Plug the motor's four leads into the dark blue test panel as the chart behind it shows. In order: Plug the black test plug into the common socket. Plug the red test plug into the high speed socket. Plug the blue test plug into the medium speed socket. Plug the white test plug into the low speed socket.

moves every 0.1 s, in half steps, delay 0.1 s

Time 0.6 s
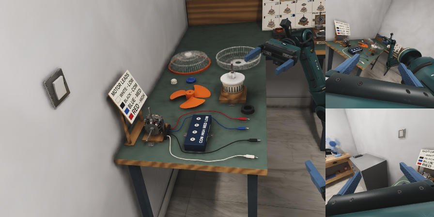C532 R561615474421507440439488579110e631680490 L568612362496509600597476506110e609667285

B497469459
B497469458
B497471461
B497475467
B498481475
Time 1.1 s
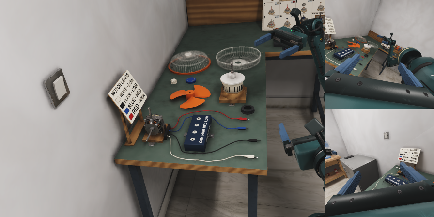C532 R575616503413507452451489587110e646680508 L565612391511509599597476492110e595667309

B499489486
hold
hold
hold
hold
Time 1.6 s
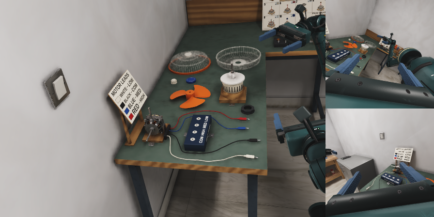C532 R581615512410507456456489589110e652680514 L565612401515509598596476487110e591667317

hold
R490514494500500493460
R480532487500502486460
R466552479500504477460
R459568472500504469460
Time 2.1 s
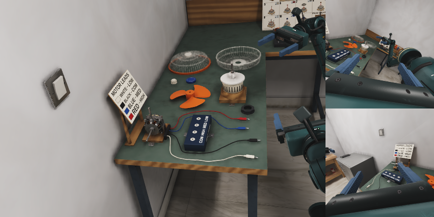C532 R578620510411513457456492589095e653680513 L565612401515509598596476487110e591667317

R455576470500506465460
R456576468502506463460
R460572470503506462460
R463568472503506462461
R466564475504508460500
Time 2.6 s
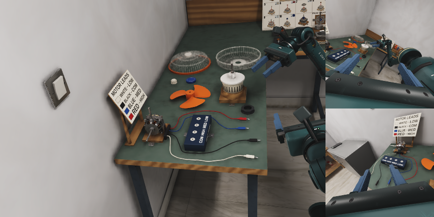C532 R567637503417539461459504591054e657676517 L565612401515509598596476487110e591667317

R471560475505508461500
R474554477504506463500
R477550476504506463500e461458540
R480548478504508463500
R484546481506508464500
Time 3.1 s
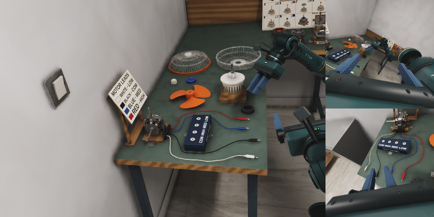C532 R559654496436570468469515594024e651665528 L565612401515509598596476487110e591667317

R485544482506508464500
R487542483506508464500
R492540483504508463500
R493536481504508463500
R493534481507508462500e431486490
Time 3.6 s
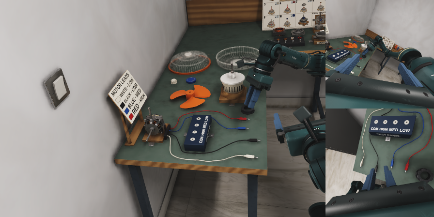C532 R555666491461589476483518597024e636655534 L565612401515509598596476487110e591667317

R496532483506510464500e439478493
R498532485506510464500e445474494
R500530486506510464500e445474490
R500528486506510464500e446474488
R501526487506510464500e450476486
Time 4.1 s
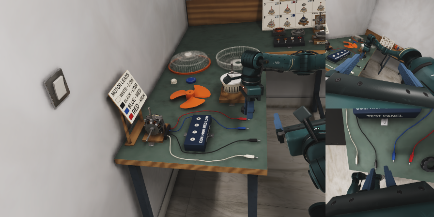C532 R554674487492598484498516599024e620650532 L565612401515509598596476487110e591667317

R504524486506510464500e453476485
R506522487506510464500e454476483
R507522488506510464500e455476482
R506520490506512464500e459478479
R506518490506512464500e460476478
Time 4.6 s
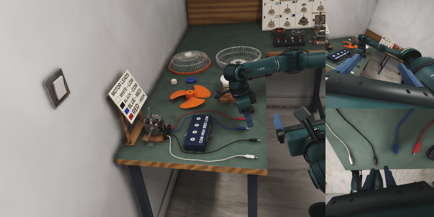C532 R555680484521597488510510599024e607643528 L565612401515509598596476487110e591667317

R506518490505510465500e463480477
R505514491503508472500e469480481
R504510493503508480500e478486486
R502504497502504489500e487484494
R503502499501502494500
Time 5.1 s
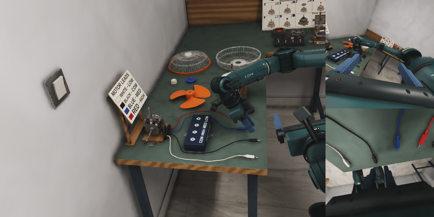C532 R557684481548587489521501598024e598638522 L565612401515509598596476487110e591667317

hold
hold
hold
R498516492e497494498
R497532486e491492495
R497536486e490490494
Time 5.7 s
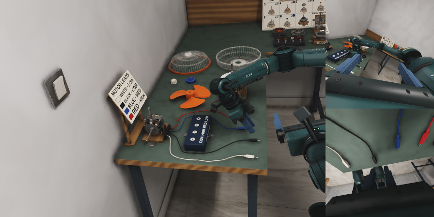C532 R557685481549587489522500598024e597636522 L565612401515509598596476487110e591667317

R497536489e493496493
R499530494e494500494
R501528498500500500495
R498518499
R500510500
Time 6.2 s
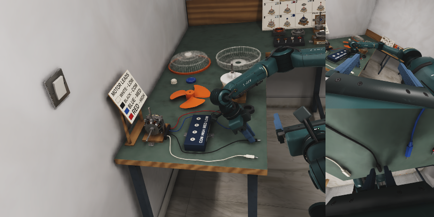C532 R556695478549586489522500598024e595636520 L565612401515509598596476487110e591667317

R500504500
hold
R500502500500500500481
hold
hold
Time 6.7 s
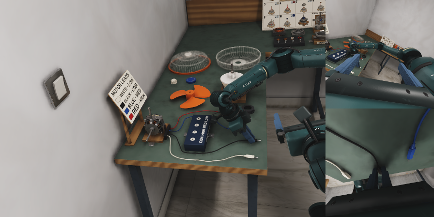C532 R556696478549586489522500598012e595636520 L565612400515509598596476487110e591667317

hold
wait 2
R499486502500496507500
R496470502499494513500
R488462500496492518500
R481464500494490522500
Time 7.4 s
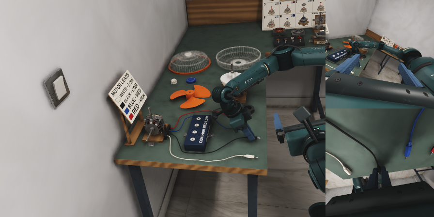C532 R556692478544589490519502598011e596635522 L565612401515509598596476487110e591667317

R474470500492488528500
R471476501493486531500
R468478502493486534500
R465476500493486534500
R465476500492486532500
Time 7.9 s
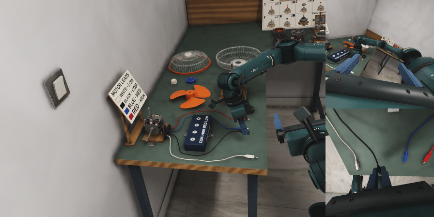C532 R548684478519597488505512599011e600631526 L565612401515509598596476487110e591667317

R462478500491486534500
R464480501492486535500
R467482501493486534500
R465484500492484532500
R462486500492484532500
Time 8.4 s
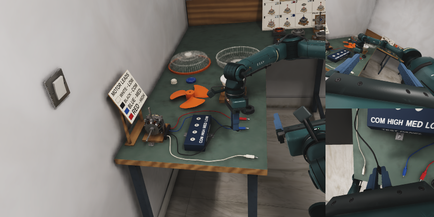C532 R539679478491598481487517598011e606629531 L565612401515509598596476487110e591667317

R464490501492486532500
R466492502493486534500
R462492500492486535500
R460496501492486532500
R458498500492486532500
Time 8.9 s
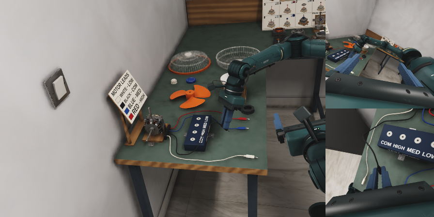C532 R530676479467590473470517594011e611631534 L565612401515509598596476487110e591667317

R460498501492486535500
R460500501492486535500
R460502501492486532500
R460502501492486532500
R461502499493484534500
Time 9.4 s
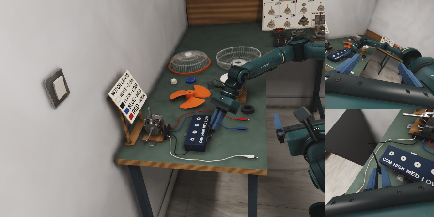C532 R518676479445572459451512587011e615634535 L565612401515509598596476487110e591667317

R461504499493484534500
R461506499492486532500
R469506500493490526500
R478504501496494518500
R488502500498496511500
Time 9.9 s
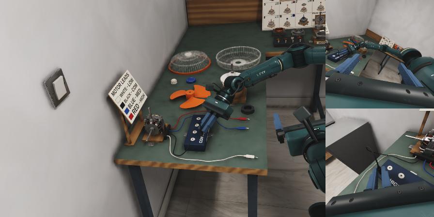C532 R509677479433554448440502580011e616641534 L565612401515509598596476487110e591667317

hold
hold
hold
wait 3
R484504507
R468508511
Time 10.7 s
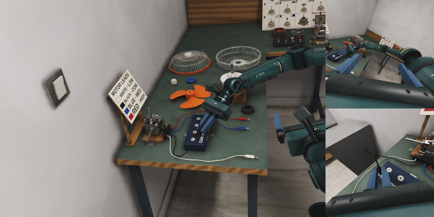C532 R507677479432550447439500579011e616643533 L565612401515509598596476487110e591667317

R462508512
R469504512
R481504507
R492508502
R499510502
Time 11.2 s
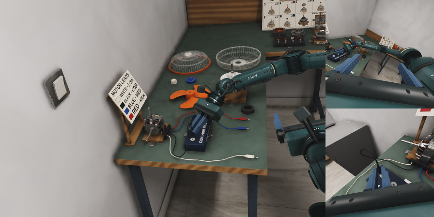C532 R500679481432550447438500579011e610645529 L565612401515509598596476487110e591667317

R502510501
R500512500
R500512500501498498500
R503512499
hold
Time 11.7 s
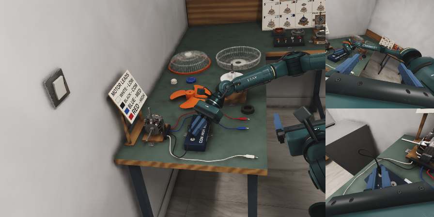C532 R499681481432550446438500579011e610647528 L565612400515509598596476487110e591667317

hold
R504514500
R504522500
R504526500502500497500
R504528500503500495500
R506534501504500493500
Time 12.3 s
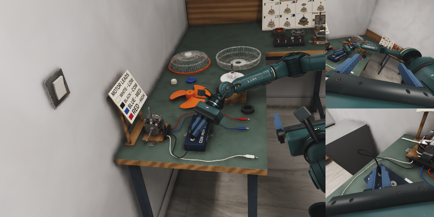C532 R499682481431549446438500579011e610647527 L566612400515509598596476487110e591667317

R507540500505500491500
R509544501506500490500
R509546501506498490500
hold
R509544501
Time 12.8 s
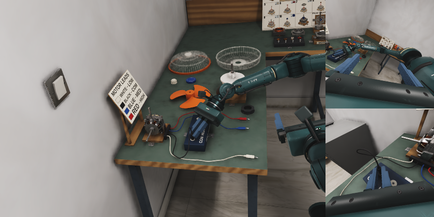C532 R499684481431549447439499579011e610648527 L566611400515509598596477487110e591667317

R506532501504498490500
R504516500501498494500
R503504502500498496500
R502494501499500497500
R502492501500500500500
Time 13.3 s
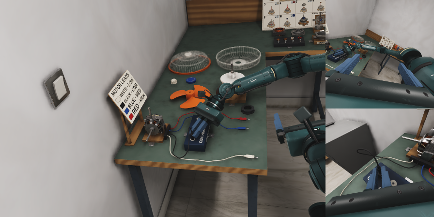C532 R499684481431549446438500579011e610648527 L565612400515509598596476487110e591667317

hold
hold
R502492501500500500513
hold
hold
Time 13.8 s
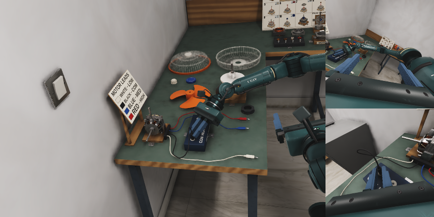C532 R499683481431550447438500579018e610648527 L565612401515509598596476487110e591667317

hold
R502500501
R509490508500502493500
R518478516501506487500e508464521
R532468524504510482500
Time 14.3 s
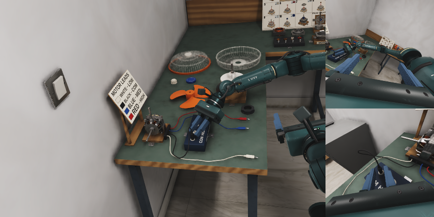C532 R501681483433552447439502579024e611646528 L565612401515509598596476487110e591667317

R541466528505512477500
R538476526503514472500
R531488522504516467500
R531494519505516465500
R536494522507516466500
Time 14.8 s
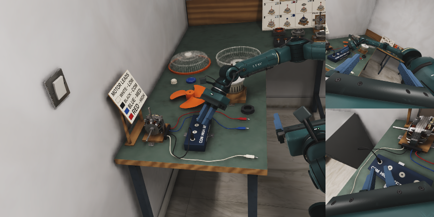C532 R510675489442570458451512587024e614635535 L565612401515509598596476487110e591667317

R538494521507516466500
R538496521505516465500
R538498521505516465500
R537498523506516464500
R537500523507516466500
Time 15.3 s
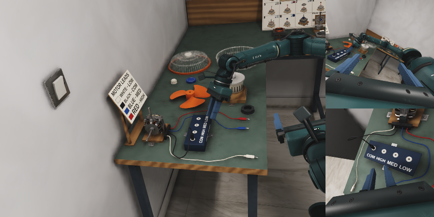C532 R520674495461587470470519593024e613629536 L565612401515509598596476487110e591667317

R538506521507516466500
R540508522505516465500
R540508522505516465500
R540512522507516466500
R540514522508516465500
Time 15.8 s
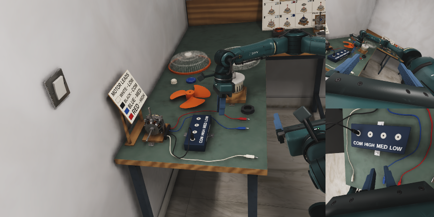C532 R530675501484596478489521597024e611626534 L565612401515509598596476487110e591667317

R540514522506516464500
R540516522505516465500
R542518524505516465500
R542520524507516466500
R542522524507516466500
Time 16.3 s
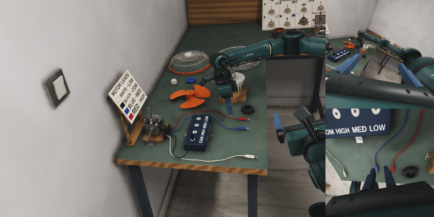C532 R542680507516597484512515598024e607626532 L565612401515509598596476487110e591667317

R542522524507516466500
R539522524505516465500
R538522521507514466500
R532516517505512473500
R520510513503508483500
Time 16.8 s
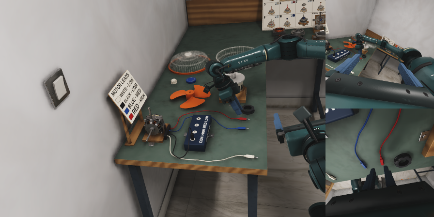C532 R552686514542589485528503596024e604629530 L565612401515509598596476487110e591667317

R512506507501504491500
R505504503500502496500
R502502501
hold
hold
R500512500
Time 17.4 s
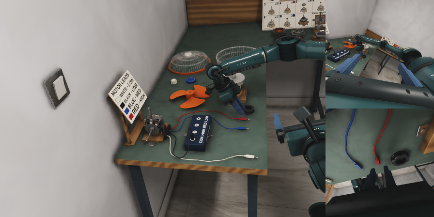C532 R555687515547587484531500595024e603630529 L565612401515509598596476487110e591667317

R499524497500498500500
R499532497
R498530499
R500528500
R500522500500500500495
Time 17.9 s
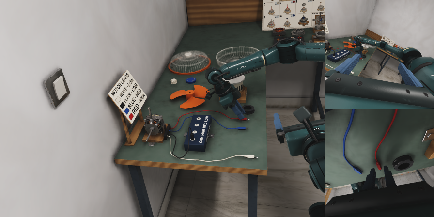C532 R554693515548587484531500595024e602632528 L565612401515509598596476487110e591667317

R500514500
R500508500
hold
R502504501500500500481
hold
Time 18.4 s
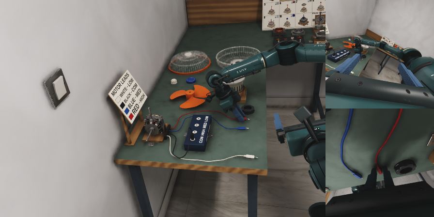C532 R554696514548587484531500595019e602633527 L566612400515509598596476487110e591667317

hold
hold
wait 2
R500488500501498506500
R497474498500494512500
R490462494497492520500
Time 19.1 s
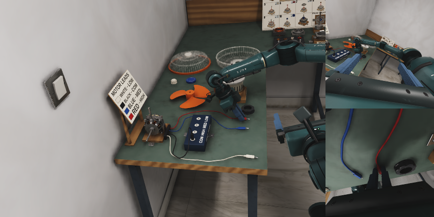C532 R554695515546587485530500595011e603633528 L565612401515509598596476487110e591667317

R483464489495490523500
R476468485495488527500
R473476486494486532500e522482518
R470476484495484535500
R468476483495484535500
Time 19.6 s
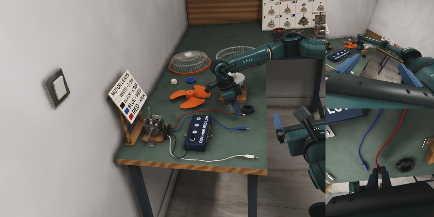C532 R550687512527595486519509598011e609628533 L565612401515509598596476487110e591667317

R467476482495486535500
R467476482495486535500
R468478480495486535500
R467480482495486535500
R467484482493484534500
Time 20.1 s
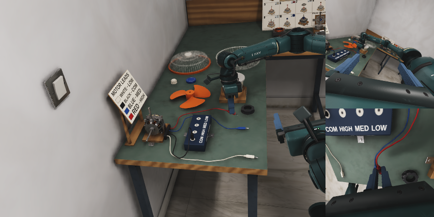C532 R541680507498599483501517599011e615626537 L565612401515509598596476487110e591667317

R467488482493484534500
R468490480495486535500
R468490480496486533500
R466492479496486533500
R465494481495486535500
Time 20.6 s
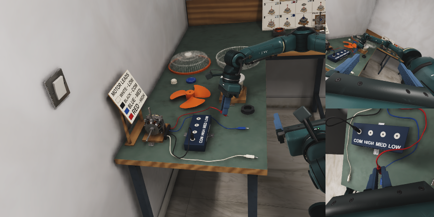C532 R532677501470593476481519596011e620627539 L566612401515509598596476487110e591667317

R463496480495484535500
R462498479495484535500
R463500477495486535500
R464502478495486535500
R464502478495484535500
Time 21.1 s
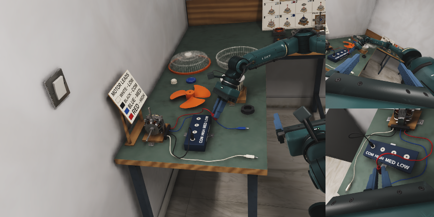C532 R522676496447578467463514592011e622630539 L565612401515509598596476487110e591667317

R463504477493484534500
R463504477493486534500
R465504481496486533500
R473504483498488527500
R481504488498492518500
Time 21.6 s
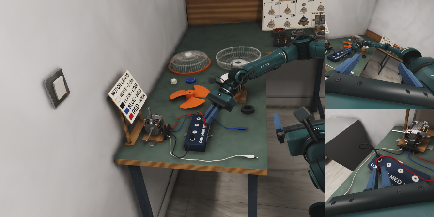C532 R513676490431557455448504585011e622636538 L565612401515509598596476487110e591667317

R489502495499496509500
R495502497500498504500
R498500499499500502500
hold
hold
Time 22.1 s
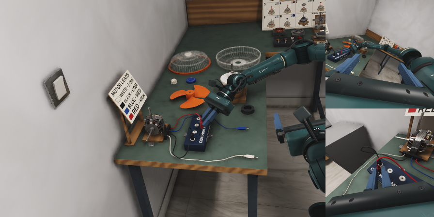C532 R510677488428550452444500583011e621639537 L565612401515509598596476487110e591667317

hold
hold
R488508509
R473516516
R467514519
R470508519
